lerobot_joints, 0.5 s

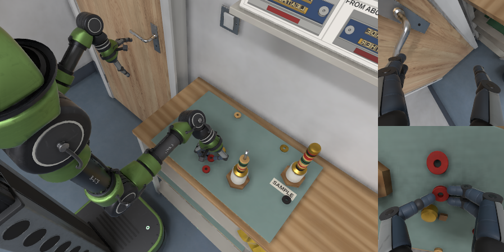R joints -4 -1 92 -42 -80 -102, 481 -274 816, 2 -5 -100, -33 94 -5, 20, tips 0 -18 128, 12 19 130, -12 18 131. L joints 9 0 120 18 -116 28, 530 259 997, 64 10 -76, -61 -53 -59, 126, tips 0 75 145, 12 -74 147, -12 -74 147. Torso joints 702. Base. Camera 80 -552 1775, 39 39 -83, 68 -73 -2
{"right_j1.pos": -3.8, "right_j2.pos": -1.1, "right_j3.pos": 92.0, "right_j4.pos": -42.0, "right_j5.pos": -80.1, "right_j6.pos": -102.2, "right_grip.pos": 16, "right_thumb_x.pos": 0.0, "right_thumb_y.pos": -18.3, "right_thumb_z.pos": 127.9, "right_index_x.pos": 11.5, "right_index_y.pos": 18.7, "right_index_z.pos": 130.3, "right_middle_x.pos": -11.5, "right_middle_y.pos": 18.3, "right_middle_z.pos": 130.5, "left_j1.pos": 8.6, "left_j2.pos": -0.2, "left_j3.pos": 120.5, "left_j4.pos": 17.9, "left_j5.pos": -115.5, "left_j6.pos": 28.1, "left_grip.pos": 100, "left_thumb_x.pos": 0.0, "left_thumb_y.pos": 75.2, "left_thumb_z.pos": 145.4, "left_index_x.pos": 11.5, "left_index_y.pos": -74.1, "left_index_z.pos": 146.5, "left_middle_x.pos": -11.5, "left_middle_y.pos": -74.1, "left_middle_z.pos": 146.5, "t1.pos": 701.9, "forward.pos": 0.0, "left.pos": 0.0, "turn_left.pos": 0.0}

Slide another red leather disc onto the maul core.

{"right_j1.pos": -3.7, "right_j2.pos": -1.3, "right_j3.pos": 95.5, "right_j4.pos": -41.6, "right_j5.pos": -82.5, "right_j6.pos": -104.5, "right_grip.pos": 4, "right_thumb_x.pos": 0.0, "right_thumb_y.pos": -8.9, "right_thumb_z.pos": 123.0, "right_index_x.pos": 11.5, "right_index_y.pos": 10.9, "right_index_z.pos": 126.8, "right_middle_x.pos": -11.5, "right_middle_y.pos": 11.3, "right_middle_z.pos": 127.0, "left_j1.pos": 8.7, "left_j2.pos": -0.2, "left_j3.pos": 120.6, "left_j4.pos": 17.9, "left_j5.pos": -115.6, "left_j6.pos": 28.1, "left_grip.pos": 100, "left_thumb_x.pos": 0.0, "left_thumb_y.pos": 75.2, "left_thumb_z.pos": 145.4, "left_index_x.pos": 11.5, "left_index_y.pos": -74.1, "left_index_z.pos": 146.5, "left_middle_x.pos": -11.5, "left_middle_y.pos": -74.1, "left_middle_z.pos": 146.5, "t1.pos": 701.9, "forward.pos": 0.1, "left.pos": 0.0, "turn_left.pos": 0.0}
